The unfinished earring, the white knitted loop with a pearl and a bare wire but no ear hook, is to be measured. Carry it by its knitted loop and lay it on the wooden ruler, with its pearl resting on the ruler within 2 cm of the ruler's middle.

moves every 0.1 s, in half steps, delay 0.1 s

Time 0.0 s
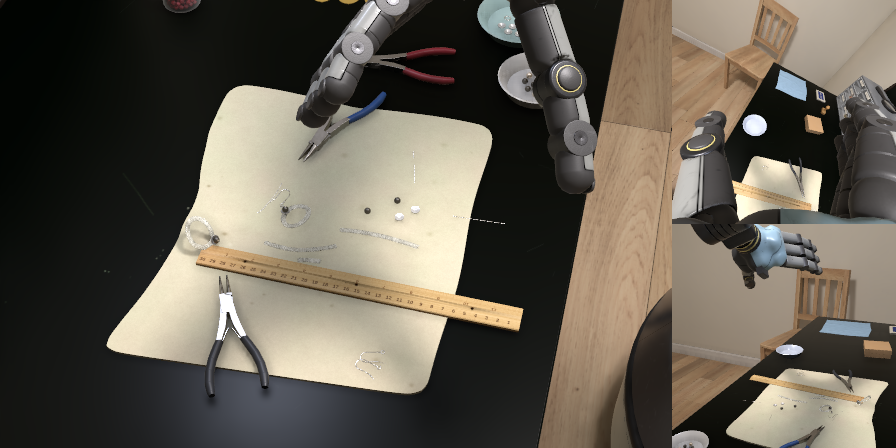C550 R516635385476543413407464508152t500408676i530590678m500590678r470590678e587504458

hold
Ri500503499r500503499
Ri500513494r500513494
Ri500520490r500520490
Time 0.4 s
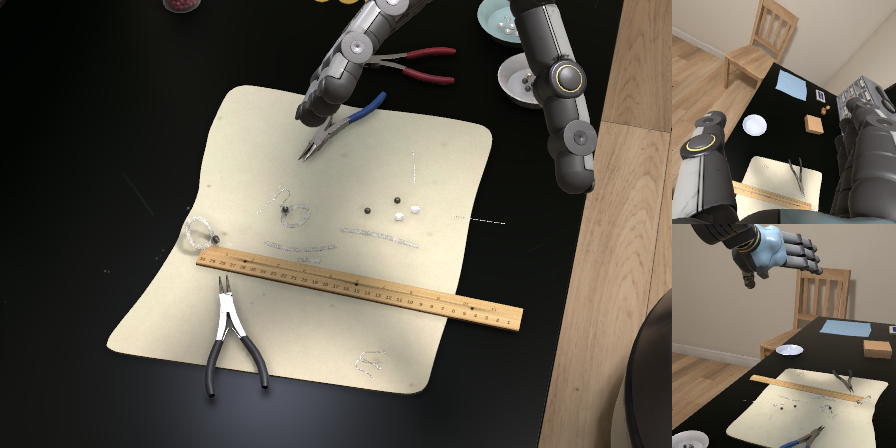C550 R516635385476543413407464508152t500408676i530592678m500590678r470592678e587504458

Ri500527483r500527483
Ri500521485r500521485
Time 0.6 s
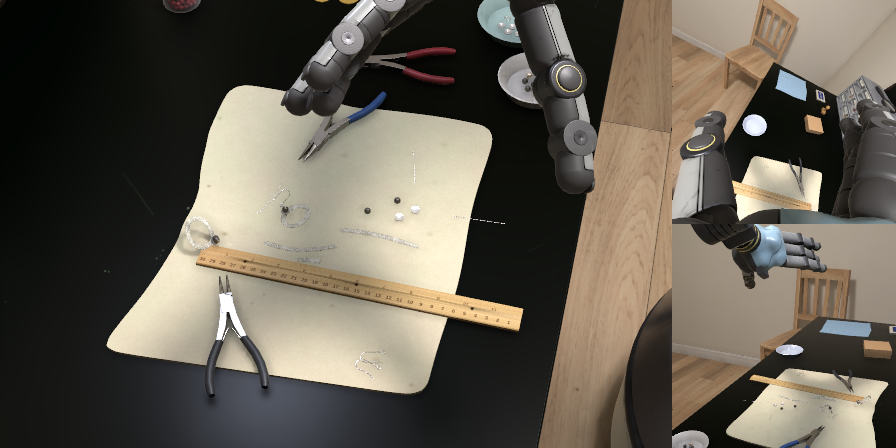C550 R516635385476543413407464508152t500407676i530610668m500590678r470610668e587504458

Ri500514489r500514489
Ri500507494r500507494
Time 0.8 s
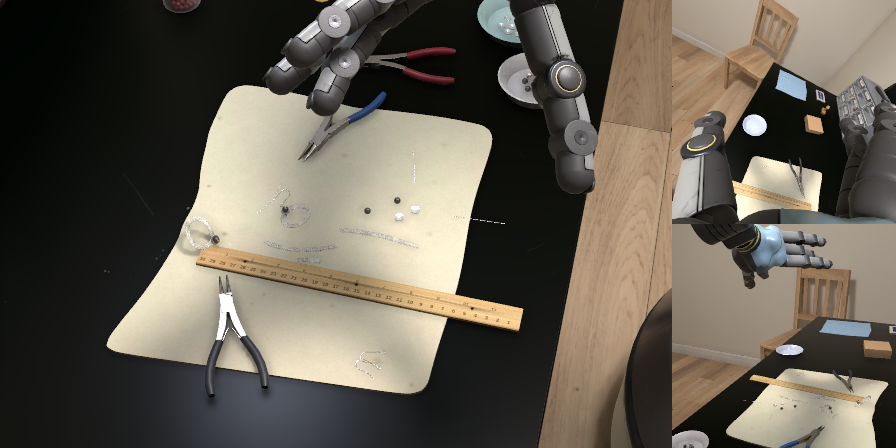C550 R516635385476543413407464508152t500407676i530620661m500590678r470620661e587504458

hold
hold
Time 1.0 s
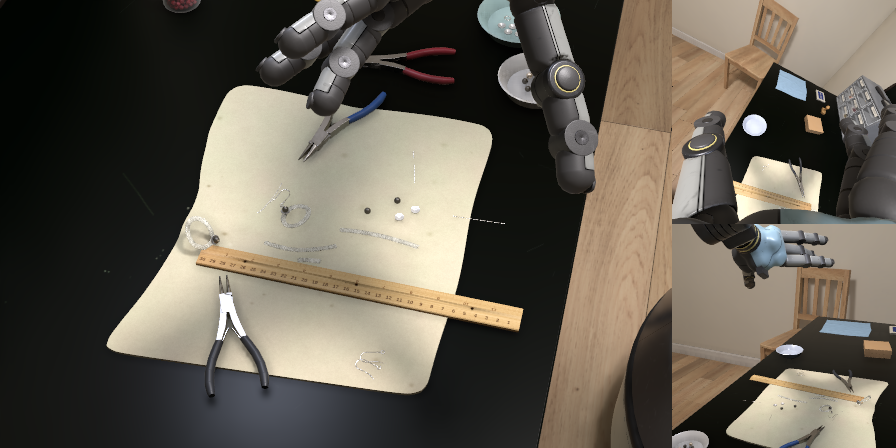C550 R516635385476543413407464508152t500407676i530624657m500590678r470624657e587504458

R491504505499504494500t500504500m500497500
R480512514500508482500t500507500m500493500
R467520522502514472500t500510500m500490500
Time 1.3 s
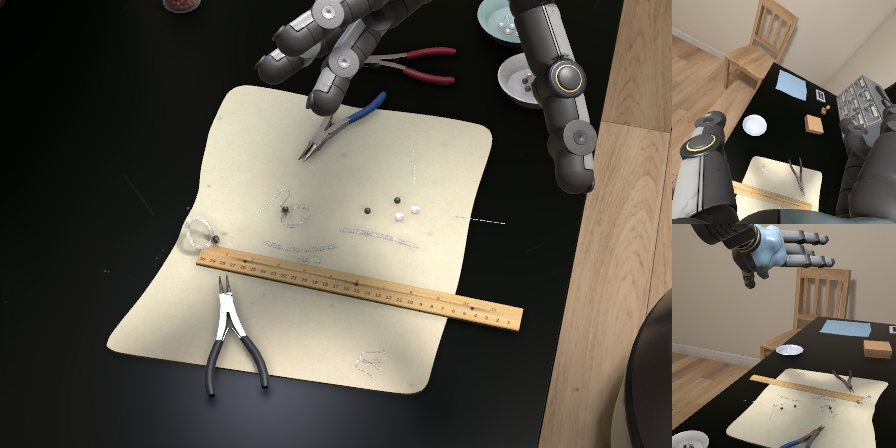C550 R515635385476543413407465509152t500408676i530624657m500589678r470624657e587504458

R460524527502518466500t500510499m500490499
R458526529505522464500t500510499m500490499
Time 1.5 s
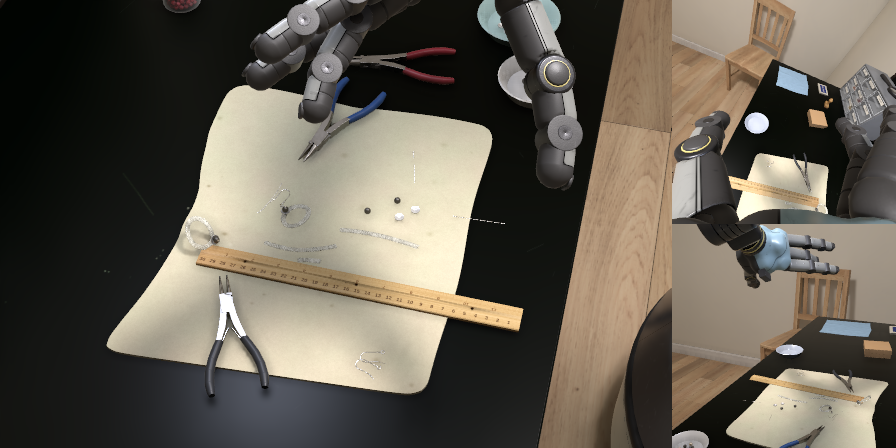C550 R511637388476546415404477515141t500416676i530624657m500581679r470624657e584506458

R458528529505522462500t500508500m500490500
R460528527507524463500t500506500m500490500
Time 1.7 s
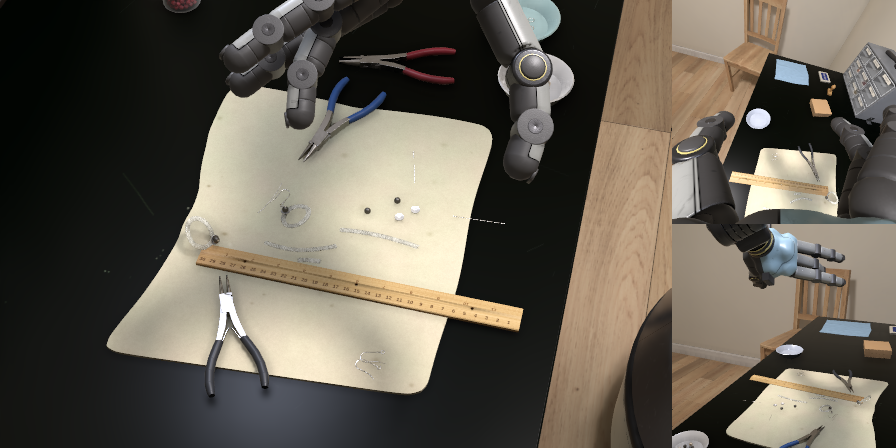C550 R507640391476551417403490522129t500422676i530624657m500574678r470624657e582507457

R458528529509524465500t500506500m500489500
R460526527511526465500t500507500m500489500
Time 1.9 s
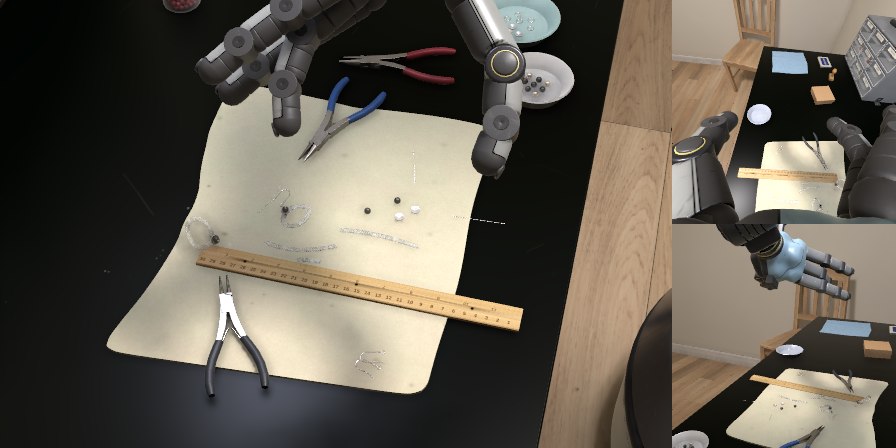C550 R502643394477556420405502530119t500426676i530624657m500568678r470624657e581508456

R460528525511526465500t500508500m500489500
R461528523512526467500t500508499m500489500
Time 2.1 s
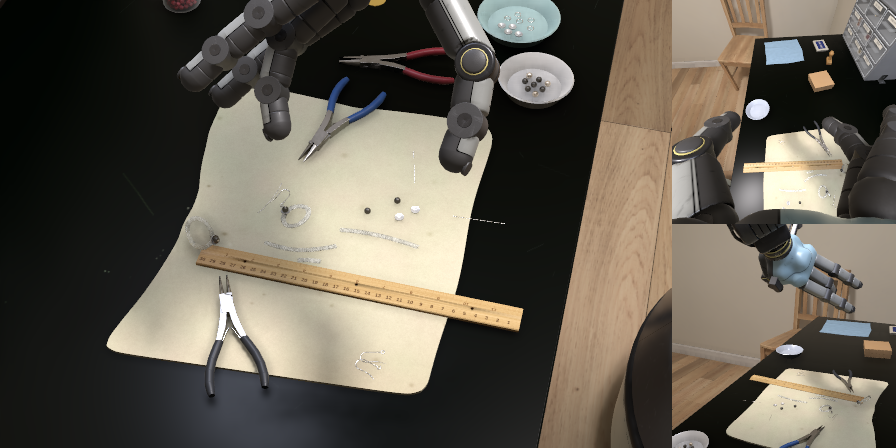C550 R499646396477560423407510536111t500428676i530624657m500563678r470624657e580509455

R460528525512528469500t500508500m500489500
R462528525514530470500t500508500m500489500
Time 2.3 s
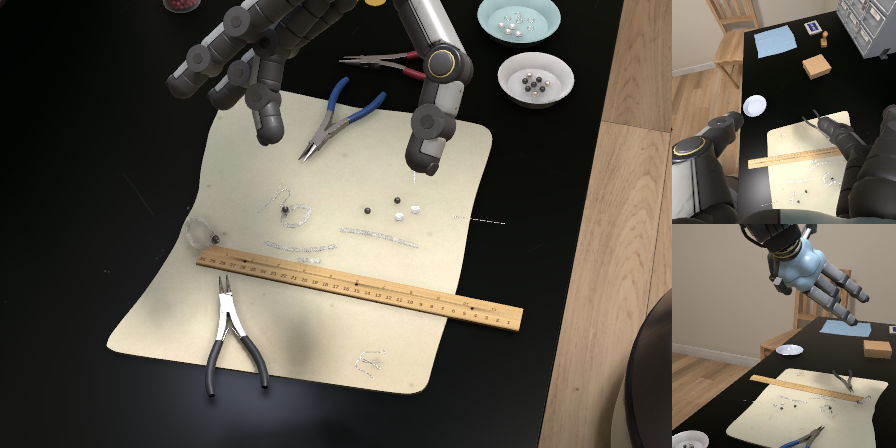C550 R495649398478565428413520544100t500433676i530624657m500556678r470624657e578510452

R465530524514530470500t500509500m500488500
R463532521514530472500t500510500m500488500
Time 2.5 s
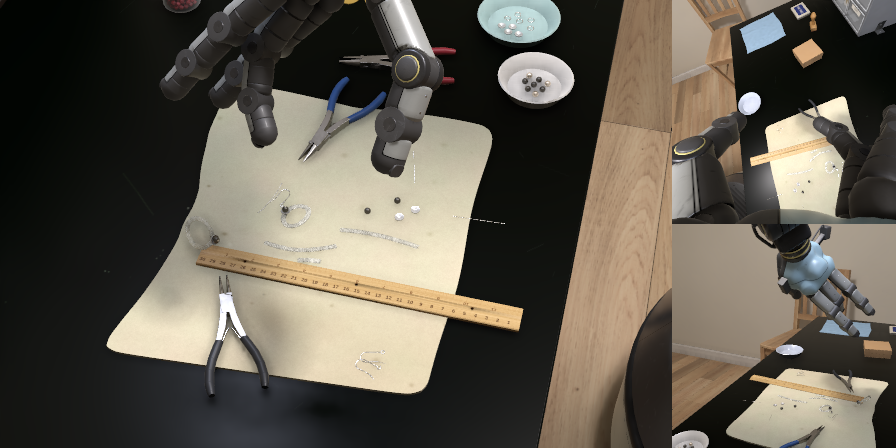C550 R491652402479572434423529557086t500438676i530624657m500548678r470624657e575511447

R463532521516532474500t500510500m500488500
R465532522516532474500t500509500m500495500
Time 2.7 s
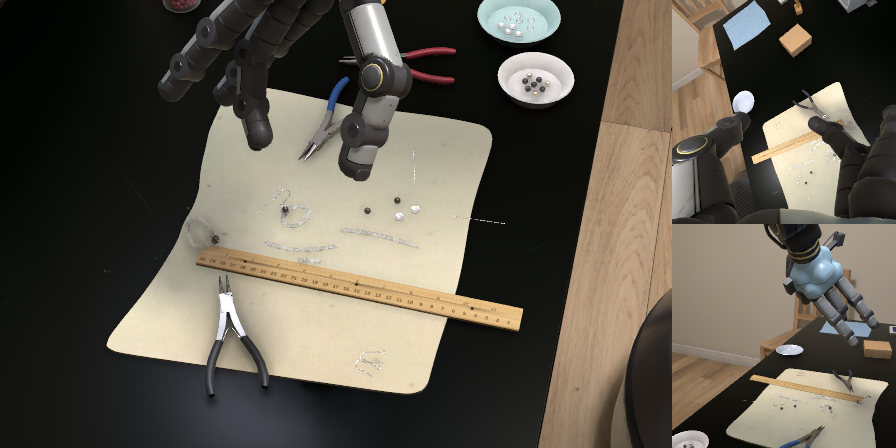C550 R488655403480576438430533563077t500442676i530624657m500542678r470624657e574512445

R467532520516532474500t500509500m500495500
R467536520517534476500t500510500m500496500
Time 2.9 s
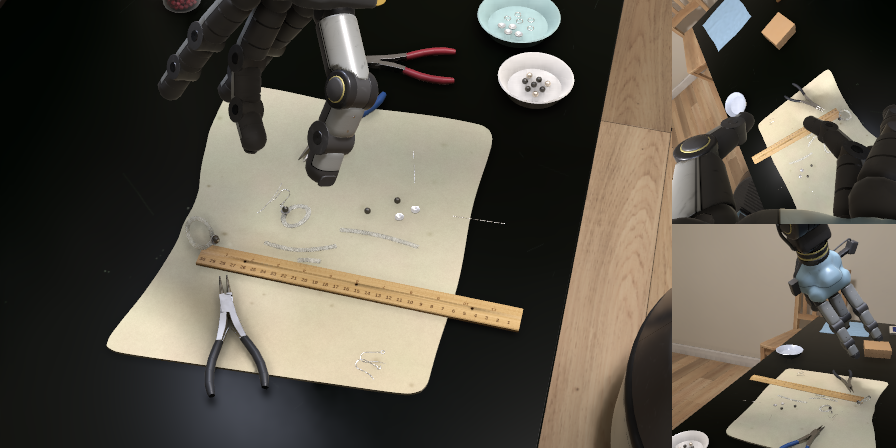C550 R483659406481582446444536574064t500449676i530624657m500537678r470624657e570515438

R467534520519534478500t500511500
R469534518519534480500t500512500
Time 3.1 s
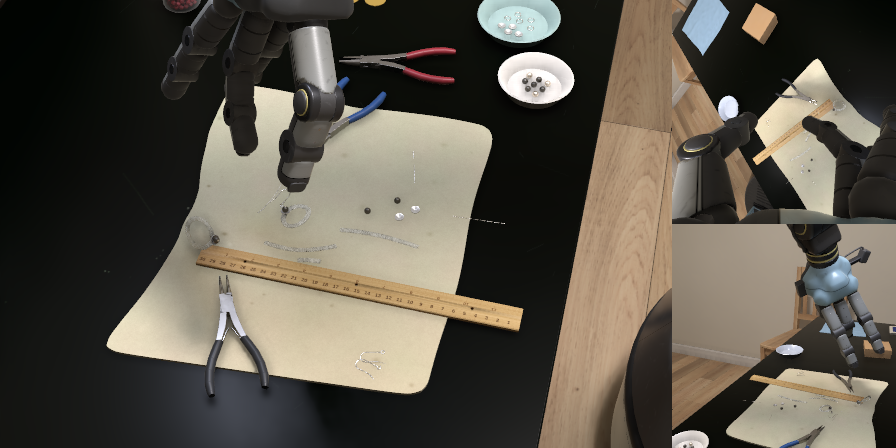C550 R481662408482586451453536581059t500453676i530624657m500535678r470624657e569517435

R467536518519536480500t500503499i500499501m500493499r500499501
R469538518518536482500t500510497i500495505m500482495r500495505
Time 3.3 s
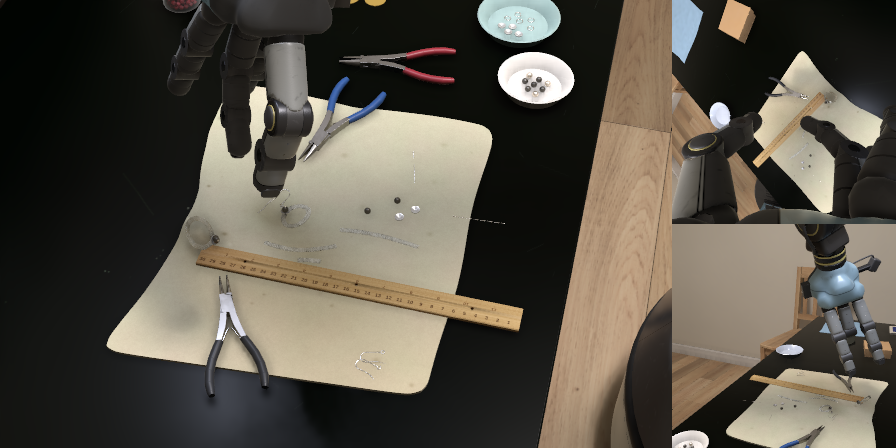C550 R477666410483590459465534588050t500459676i530624657m500533678r470624657e567519428

R470538516518536482500t500503500i500501500m500501500r500501500
R472538514520538484500t500503500i500501499m500501500r500501499
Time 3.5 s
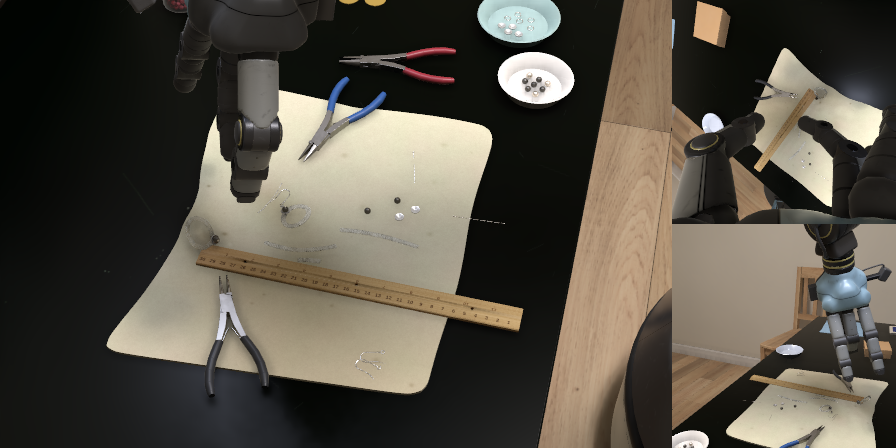C550 R473671413485594469483529594035t500464675i530623659m500523676r470623659e563525418

R472540514522538487500t500500501m500510502
R474540513522536489500i500502498r500502498
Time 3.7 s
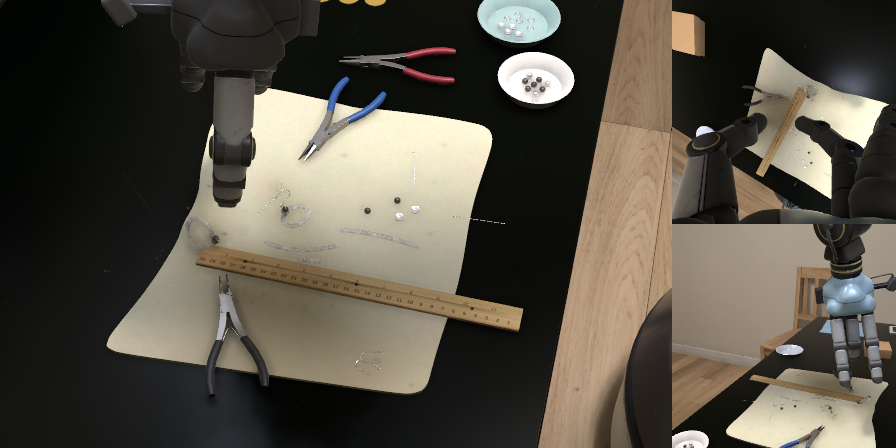C550 R470675415487596477497523597039t500465675i530623659m500528677r470623659e561530410

R476542515522536489500i500504496m500504501r500504496
R476542513521536491500i500504496r500504496
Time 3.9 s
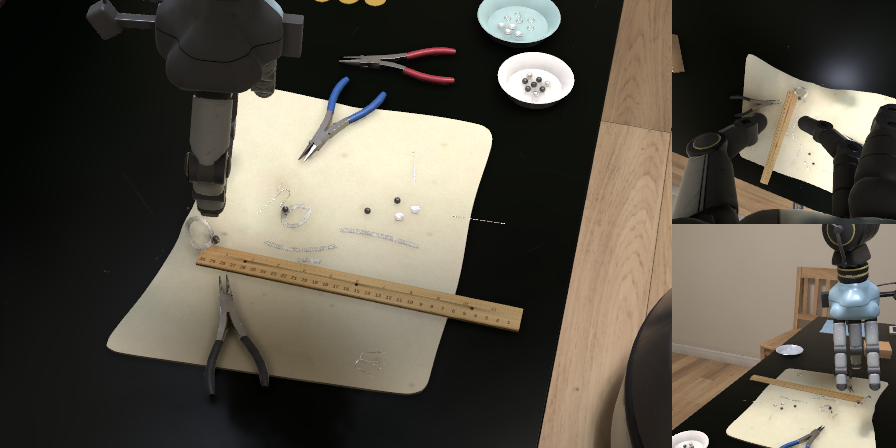C550 R468679416489598485510516598043t500465676i530622660m500531677r470622660e559536403

R478542511521536493500
R481536508519532494500i500504496r500504496
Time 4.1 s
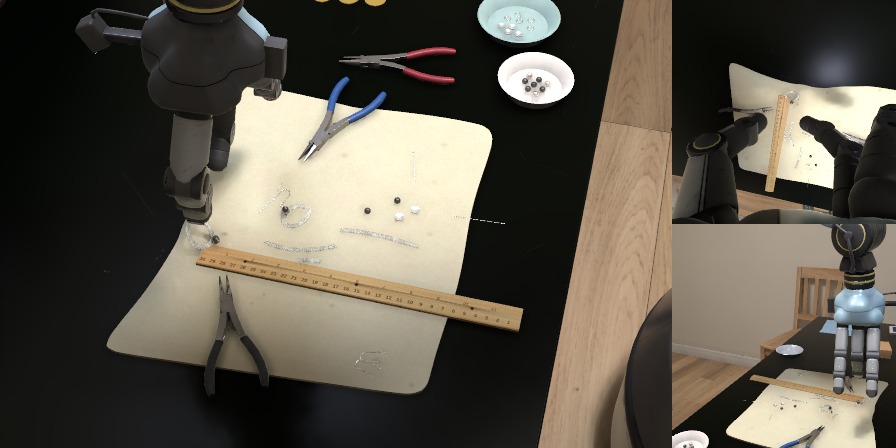C550 R465683418491599494523508597044t500465676i530622659m500532678r470622659e557543395

R485532508519526496500
R489524507514520500500
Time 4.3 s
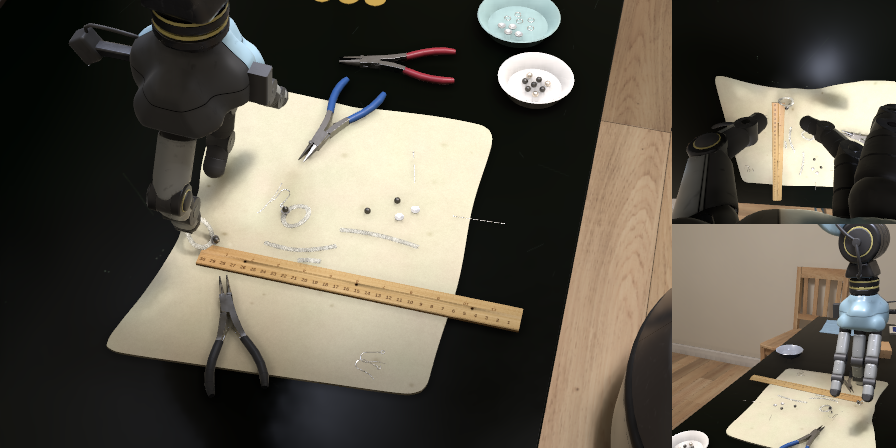C550 R464686418493600499532503595044t500465676i530622660m500532678r470622660e557547392

R494520503510516499500
R494510501506510501500
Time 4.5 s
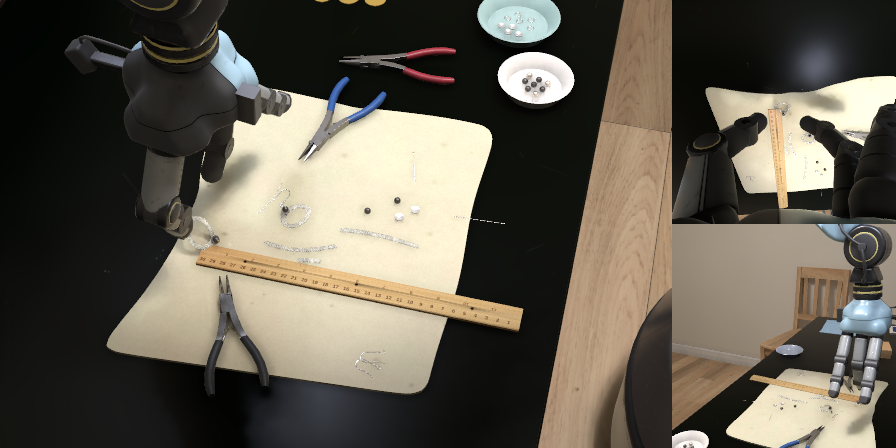C550 R463689419494600506540497591044t500465676i530622660m500532678r470622660e556553386

R498506502504504501500
hold
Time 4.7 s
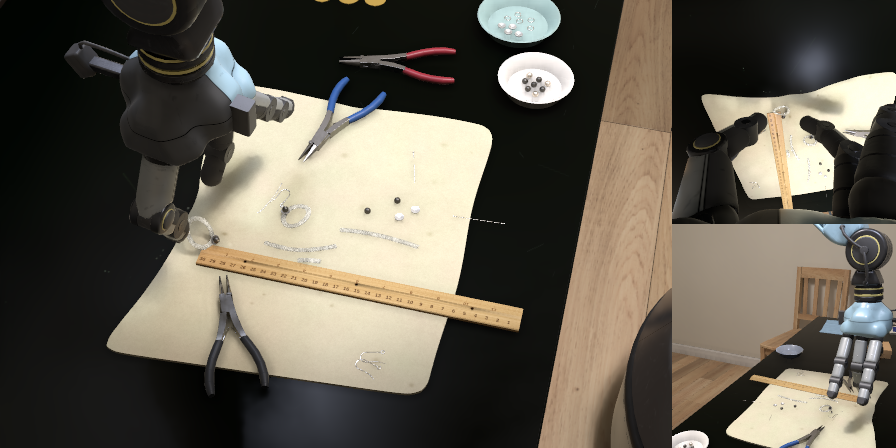C550 R462691419494599508543495590044t500465676i530622660m500532678r470622660e556554385

hold
R500502500
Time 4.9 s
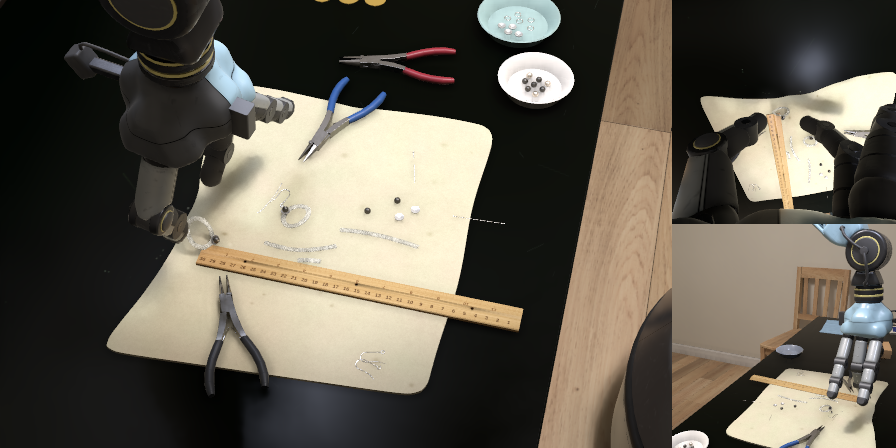C550 R462690420494599509543495590044t500465676i530622660m500532678r470622660e556554385

R500512500
R498522500
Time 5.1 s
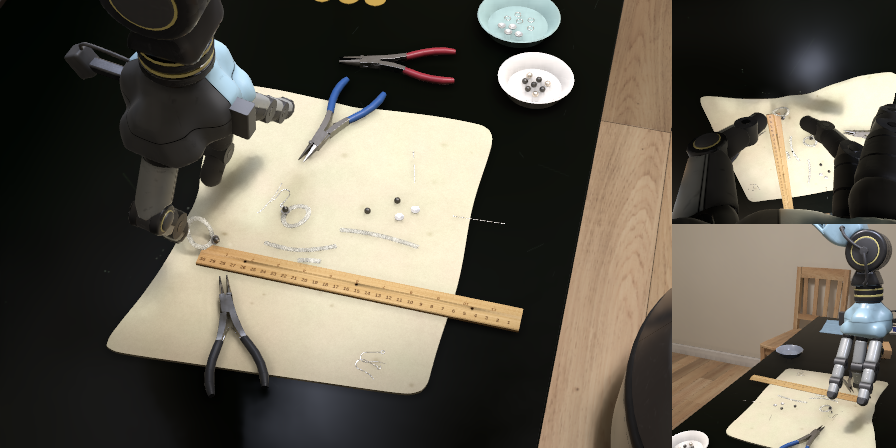C550 R462691420494599509543495590044t500465676i530622660m500532678r470622660e556555385

R498528498
R500530498
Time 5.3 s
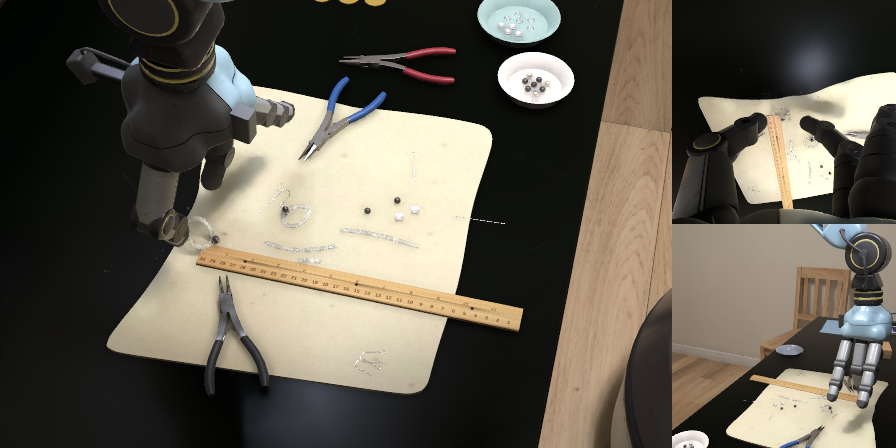C550 R462693420494599509543495590044t500465676i530622660m500532678r470622660e555556385

R500528500
R500526502
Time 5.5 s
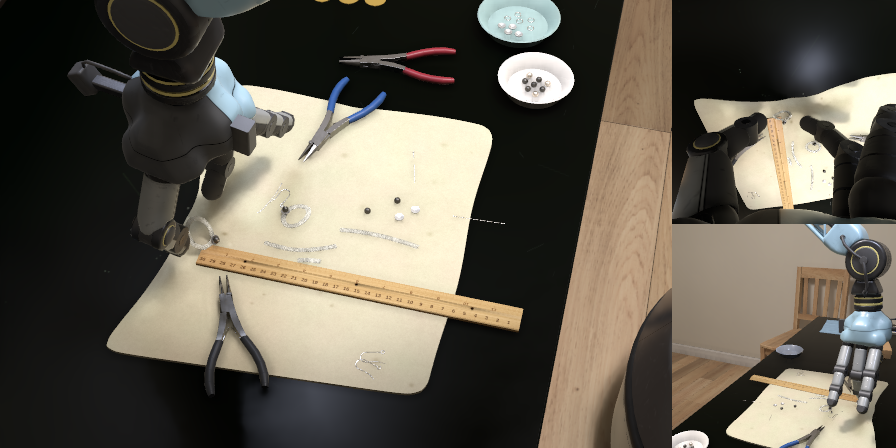C550 R462697419494599509543495590044t500465676i530622660m500532678r470622660e554559385

R500524502
R500520500
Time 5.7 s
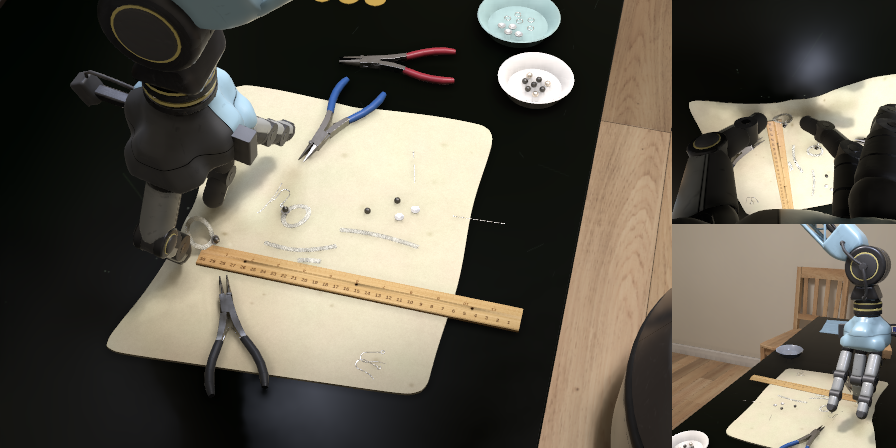C550 R462699419494599509543495590044t500465676i530622660m500532678r470622660e553560385

R500514498
R500510498
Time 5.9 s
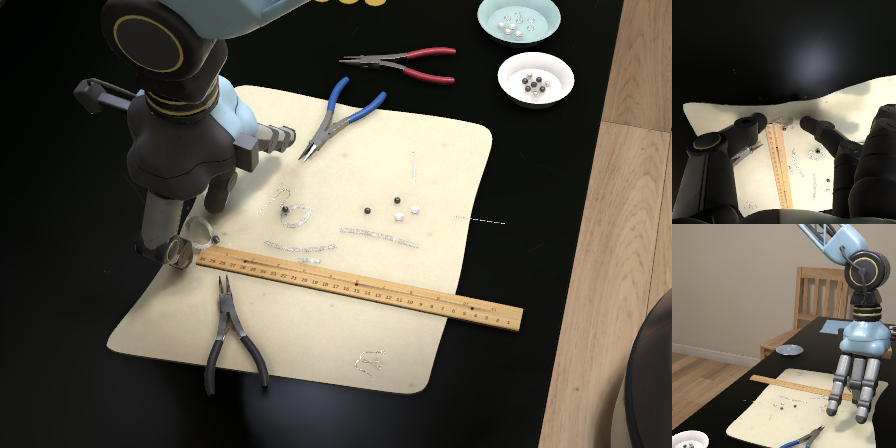C550 R462701419494599509543495590044t500465676i530622660m500532678r470622660e552561385

hold
hold
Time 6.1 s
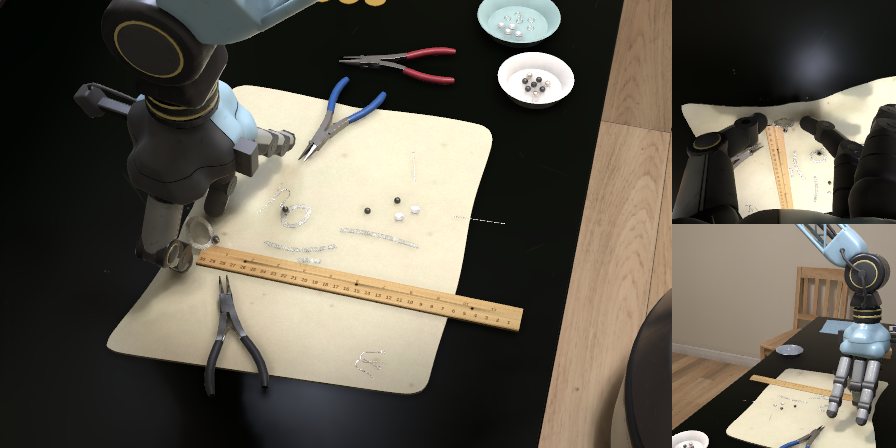C550 R462702419494599508543495590044t500465675i530622660m500532678r470622660e552561386

hold
R502502500500494498500t500500501i500503497m500499500r500503497
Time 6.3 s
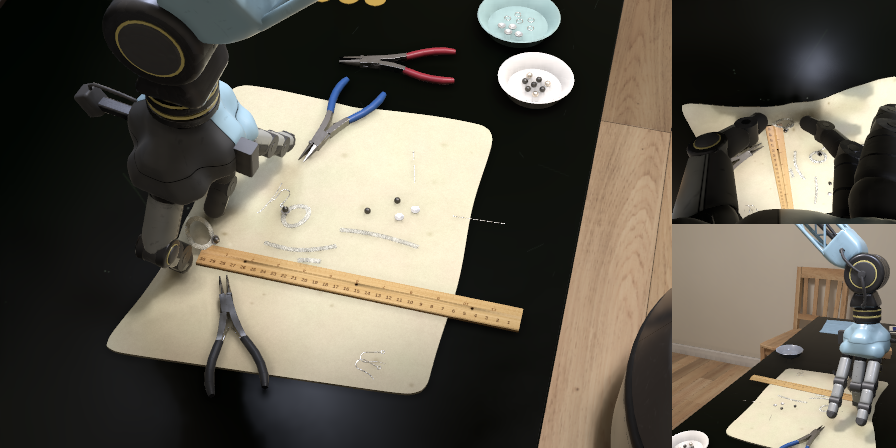C550 R462702419494599508543495590043t500466675i530622660m500532678r470622660e552561386

R502500500500490498500t500504500m500496500
R500500500502492498500t500507500m500492500
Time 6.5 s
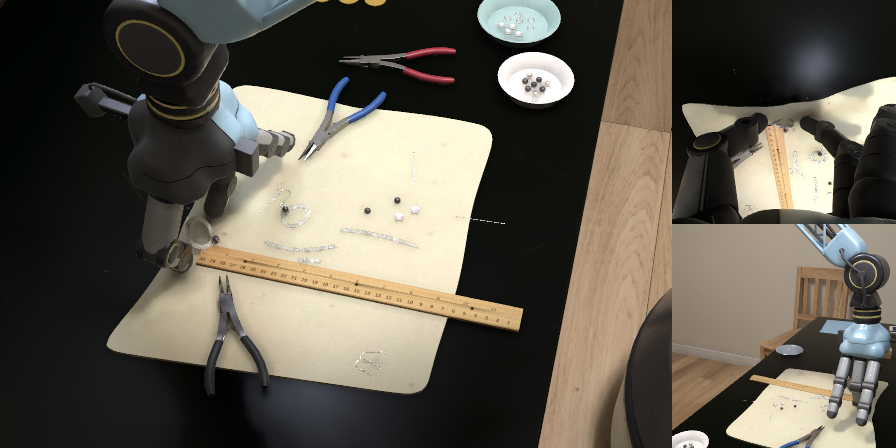C550 R462701419494600508541496591043t500466676i530622660m500532678r470622660e552561386

Rt500510500m500490500
Rt500502500i500503497m500497500r500503497
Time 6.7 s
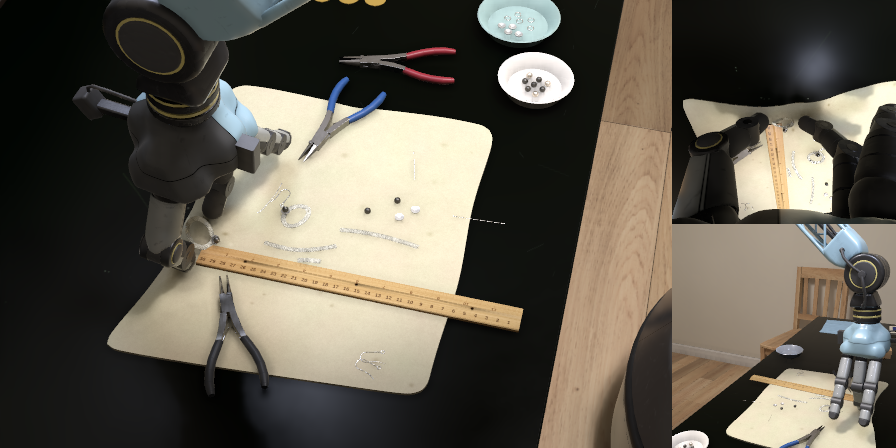C550 R462701419494599508539495592037t500468676i530621660m500529678r470621660e552561386

R502502500500500500500t500503500i500500499m500496499r500500499
Ri500504496m500498500r500504496
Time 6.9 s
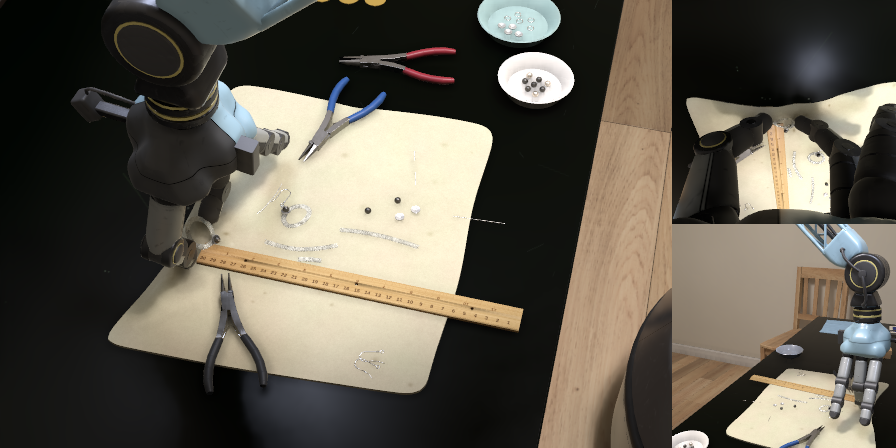C550 R462701419494599508539495592028t500472676i530621660m500524678r470621660e552561386

Rt500504500
Rt500501500
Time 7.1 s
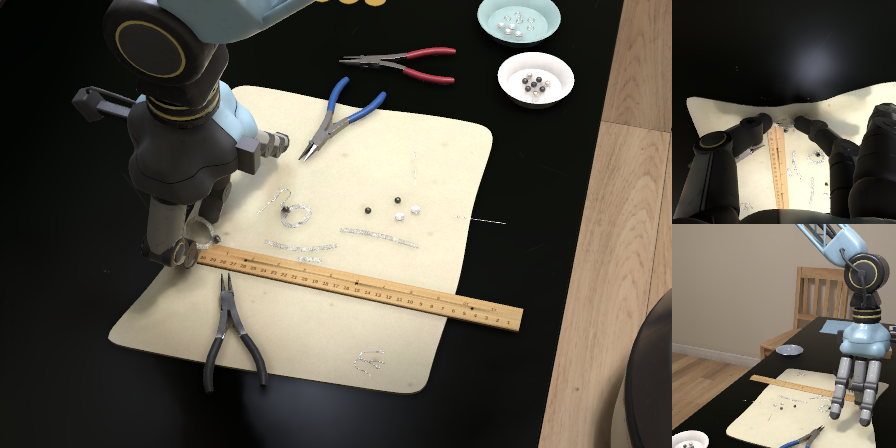C550 R462701419494599508539495592026t500473676i530619662m500522678r470619662e552561386

Rt500503499i500503497m500496499r500503497
Ri500500499r500500499
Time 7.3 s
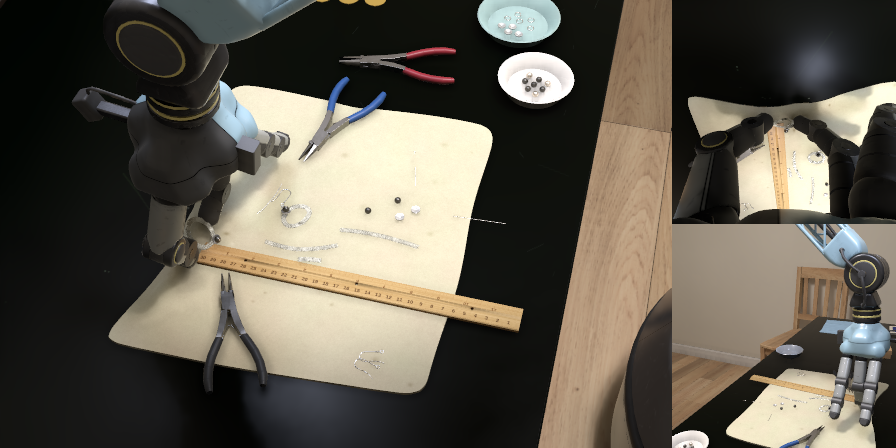C550 R462701419494599508539495592025t500473676i530620661m500522678r470620661e552561386

Ri500499501r500499501
R500500502t500502500
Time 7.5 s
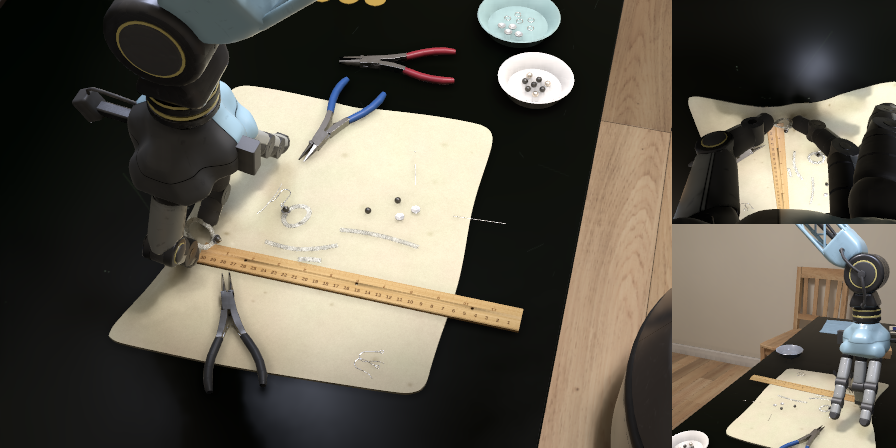C550 R462702419494599508539495592022t500474675i530618663m500520677r470618663e552561386

Ri500501499r500501499
Rt500502500m500499500
